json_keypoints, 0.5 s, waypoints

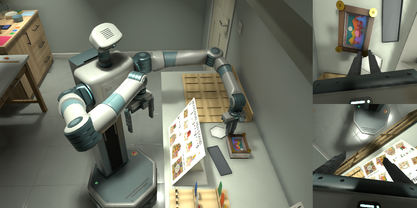R 359 -45 337, 0 0 -100, 0 100 0, 128. L 619 420 80, 0 0 -100, -47 -88 0, 21. Base. Camera 1036 -586 1227, -54 52 -67, 71 71 -3
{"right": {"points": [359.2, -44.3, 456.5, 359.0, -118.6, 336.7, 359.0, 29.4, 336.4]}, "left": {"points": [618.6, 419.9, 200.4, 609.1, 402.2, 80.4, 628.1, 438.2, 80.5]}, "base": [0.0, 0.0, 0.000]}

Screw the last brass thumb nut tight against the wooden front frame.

{"right": {"points": [359.3, -44.5, 456.5, 359.0, -118.6, 336.6, 359.0, 29.4, 336.5]}, "left": {"points": [618.7, 420.9, 200.1, 630.3, 395.5, 80.1, 606.3, 445.8, 80.1]}}
